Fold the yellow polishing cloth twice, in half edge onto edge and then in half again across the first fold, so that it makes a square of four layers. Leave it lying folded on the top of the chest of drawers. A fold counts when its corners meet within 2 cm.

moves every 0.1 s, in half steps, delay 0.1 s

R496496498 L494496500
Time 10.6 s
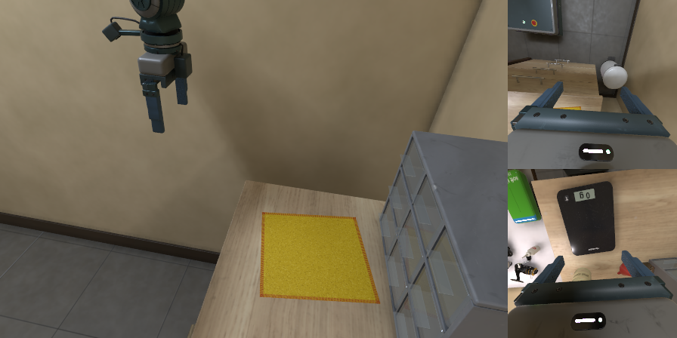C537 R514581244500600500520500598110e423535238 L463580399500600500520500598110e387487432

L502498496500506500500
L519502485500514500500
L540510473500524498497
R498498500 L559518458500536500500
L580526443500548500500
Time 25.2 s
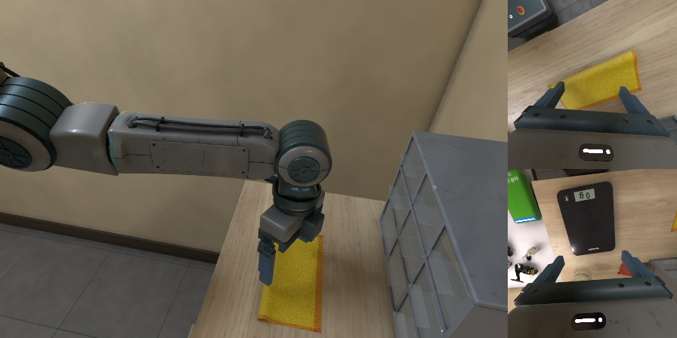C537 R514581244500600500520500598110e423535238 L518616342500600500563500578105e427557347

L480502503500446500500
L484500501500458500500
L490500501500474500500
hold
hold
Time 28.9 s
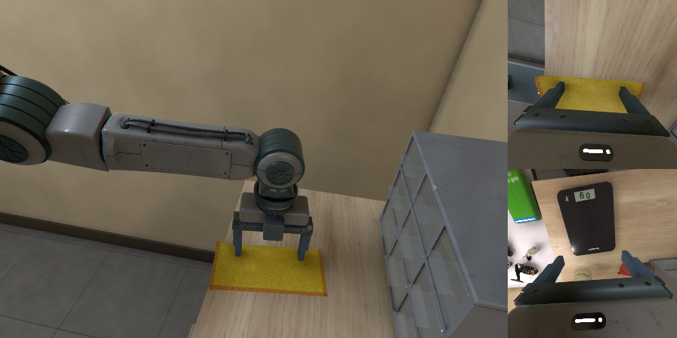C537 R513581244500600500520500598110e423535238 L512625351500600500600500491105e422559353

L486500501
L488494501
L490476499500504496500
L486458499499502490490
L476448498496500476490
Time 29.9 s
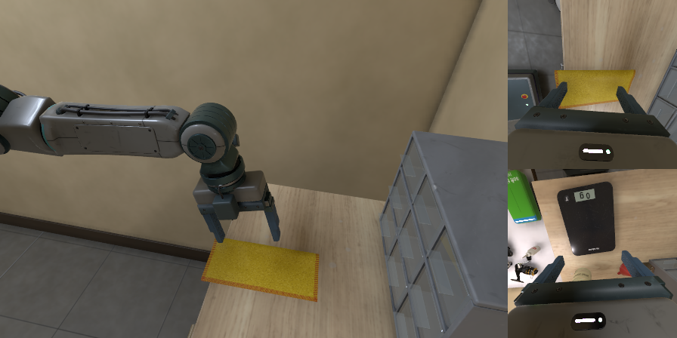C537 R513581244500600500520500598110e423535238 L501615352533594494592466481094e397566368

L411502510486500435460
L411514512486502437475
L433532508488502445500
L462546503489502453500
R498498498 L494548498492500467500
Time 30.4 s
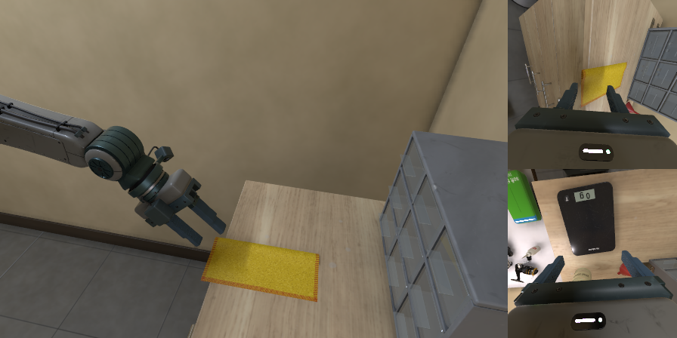C537 R513581244500600500520500598110e423535238 L484618355571569486568428486047e361563384

L512542497497500482500
L516524495499500492500
hold
L500500498
hold
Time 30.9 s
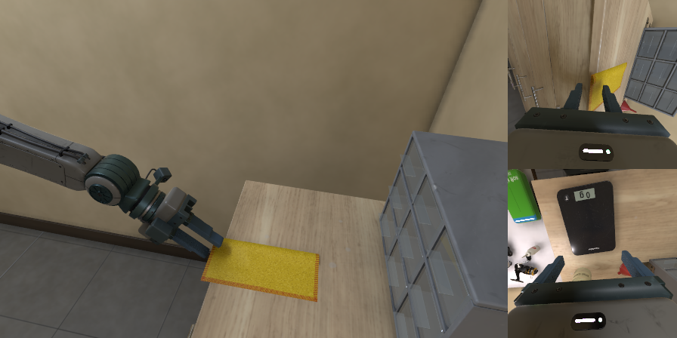C537 R514581244500600500520500598110e423535238 L486625354578560484559420488038e358565379

hold
L508500495
L521502491
L529498490
L524490494
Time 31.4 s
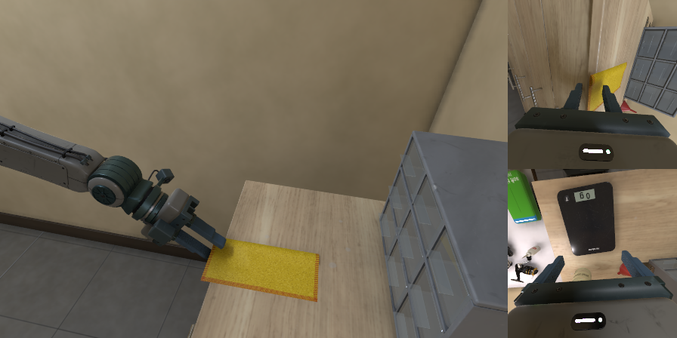C537 R513581244500600500520500598110e423535238 L488626354578560484559420488038e359566377

L514478495
L504470498
L498476500
L496486500
hold
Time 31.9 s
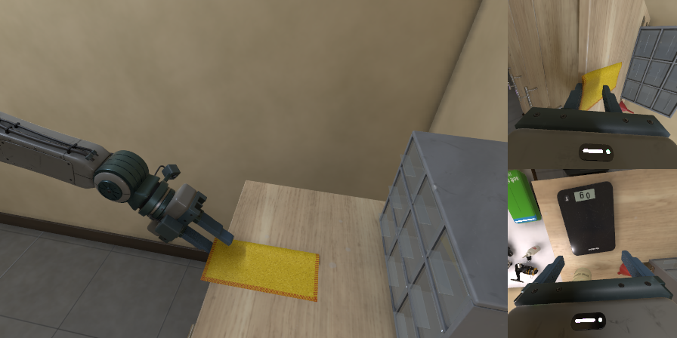C537 R513581244500600500520500598110e423535238 L491622353578560484559420488038e362566378

L498496498500500500462
hold
hold
hold
hold
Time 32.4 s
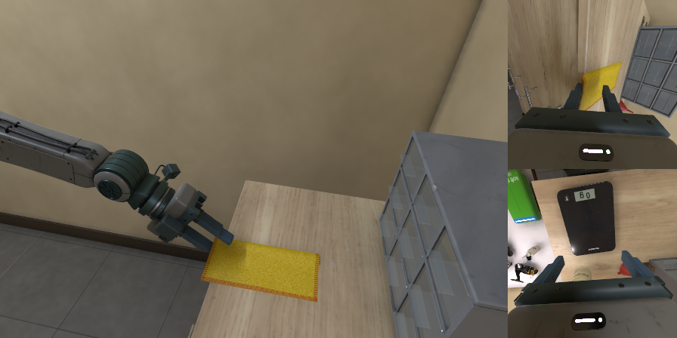C537 R514581244500600500520500598110e423535238 L491622353578560484559420488030e361566378

hold
hold
hold
hold
L500492498502500506500
L504486498503500512500
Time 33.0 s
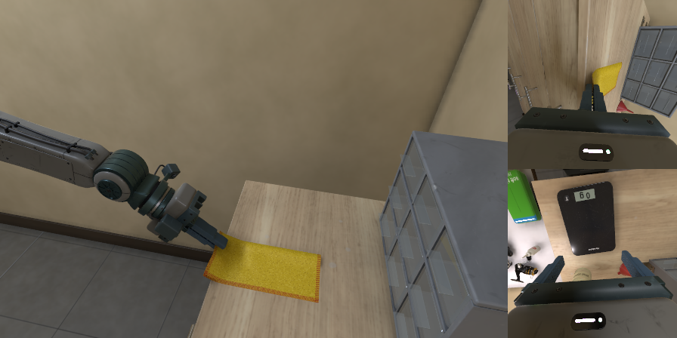C537 R514581244500600500520500598110e423535238 L491622353578560484559420488002e361566378

L508478497507500522500
L512474495508500531500
L518468493508500537500
L522468493507500541500
L528466494509500543500
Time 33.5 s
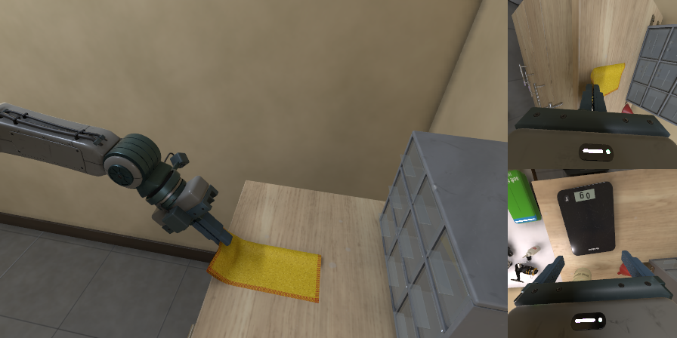C537 R513581244500600500520500598110e423535238 L493618352567573486572432485002e368566378

L533468492509500543500
L537470490509500543500
L541472489509500543500
L547476489509500543500
L553478488509500543500
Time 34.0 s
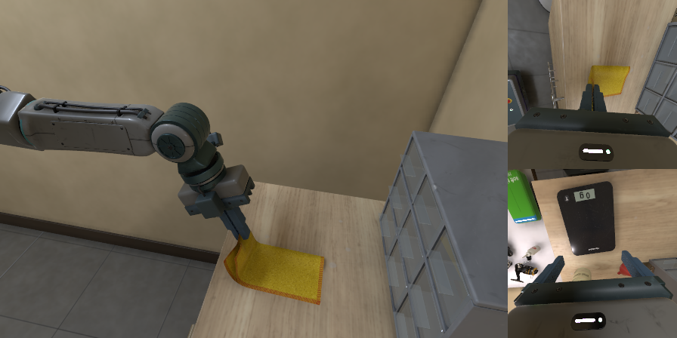C537 R514581244500600500520500598110e423535238 L500613351543590491588456482002e390566372

L559484486509498543500
L563490484509498543500
L565498482509500539500
L567504482508500535500
L567514482506500530500
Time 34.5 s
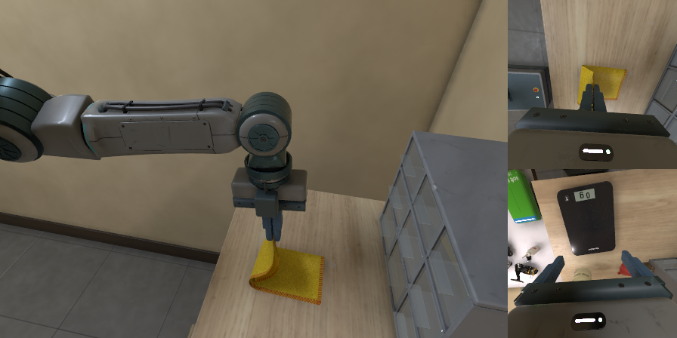C537 R514581244500600500520500598110e423535238 L513610349513599497597487481002e419560356

L565522484506500524500
L555532488505500516500
L545536489503500510500
L529536492
L517528493
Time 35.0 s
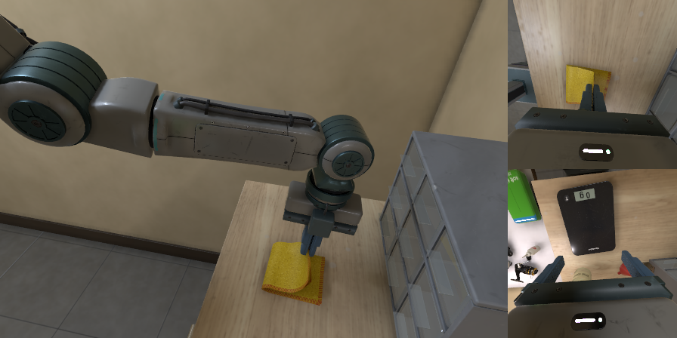C537 R514581244500600500520500598110e423535238 L528615346492600501598508480002e444542343

hold
L498504498
hold
hold
hold
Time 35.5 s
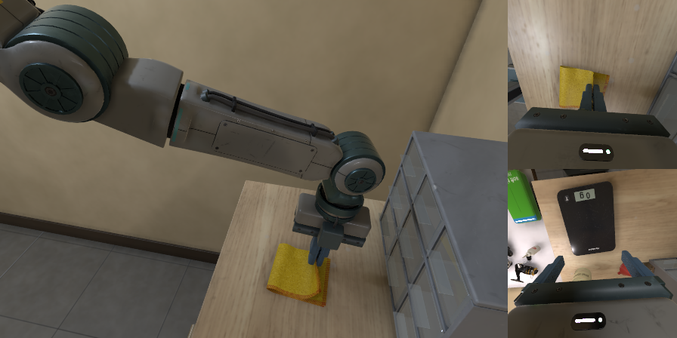C537 R514581244500600500520500598110e423535238 L532621345491600502598509480002e452533340

hold
hold
L492492499
L490492499
L488492499
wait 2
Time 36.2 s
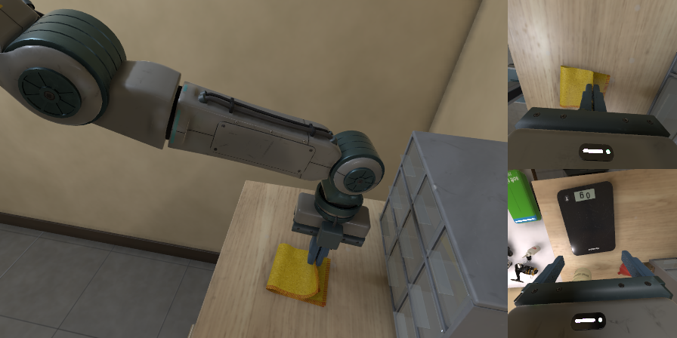C537 R514581244500600500520500598110e423535238 L532621345491600502598509480002e450534340

hold
hold
L496494500500500500540
L496494500500500500540
L494494500500500500540
L494494498500500500540
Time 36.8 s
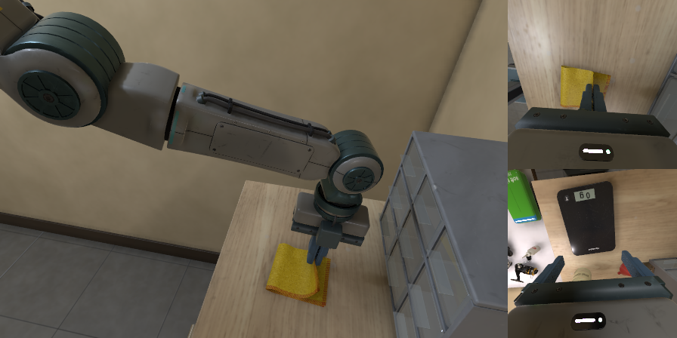C537 R514581244500600500520500598110e423535238 L531621345491600502598509480002e450535341

L494494498500500500533
hold
hold
hold
L494490500500500498523
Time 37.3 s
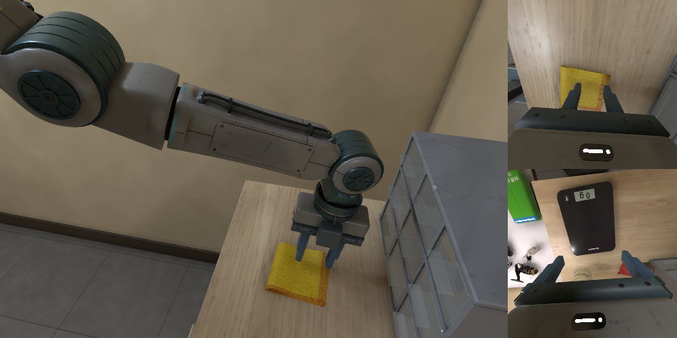C537 R514581244500600500520500598110e423535238 L531620345491600501598509480043e450535341

L494476500500500496500
L492458501500500494540
L490440505499500490540
L483426509497500486524
L475414514495500482500
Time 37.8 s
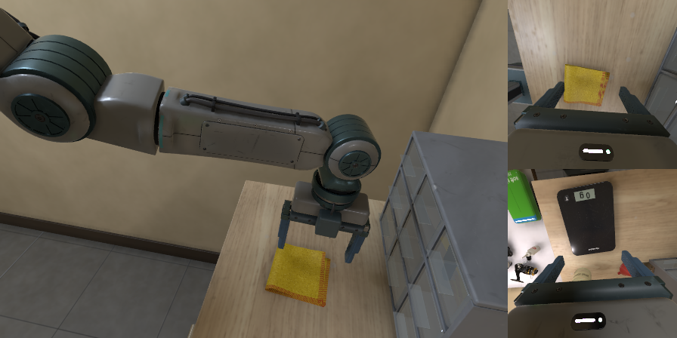C537 R514581244500600500520500598110e423535238 L531613346496600501598505480105e444541343

L467412520495500480500
L462416524495502478500
L462428522495500480500
L469442520497500484500
L477458514497500490500
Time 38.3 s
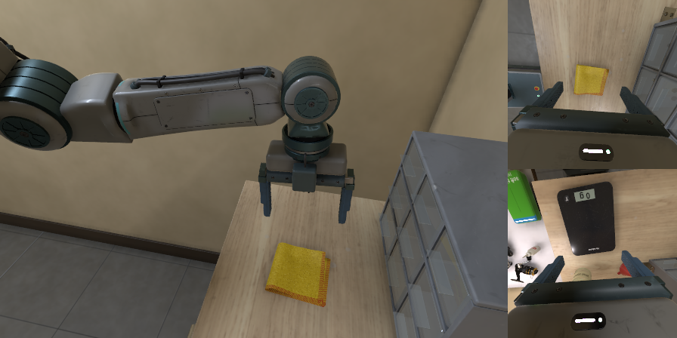C537 R513581244500600500520500598110e423535238 L524597350511599498597489480110e429553355

L485476507
hold
L496496498500500498500
hold
hold
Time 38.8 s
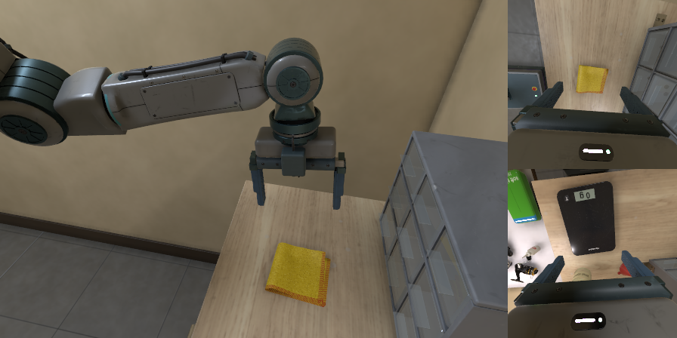C537 R514581244500600500520500598110e423535238 L522593352514599497597485480110e425555360

L498496500500500500500
hold
hold
hold
hold
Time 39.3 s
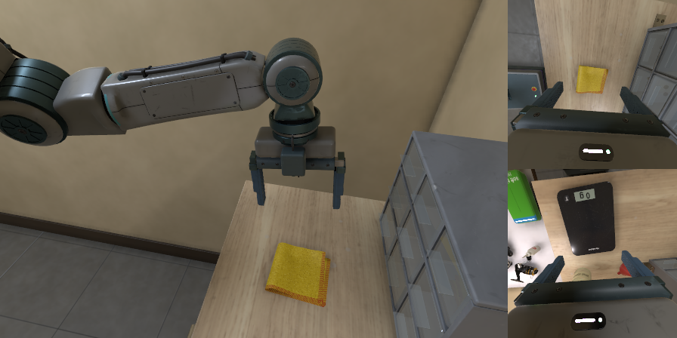C537 R514581244500600500520500598110e423535238 L522593352515599497597485480110e425555360

L496496498
hold
hold
hold
hold
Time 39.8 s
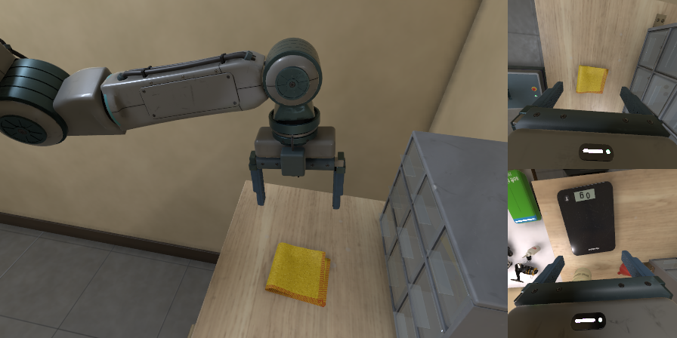C537 R514581244500600500520500598110e423535238 L522593352515599497597485480110e425555360

done
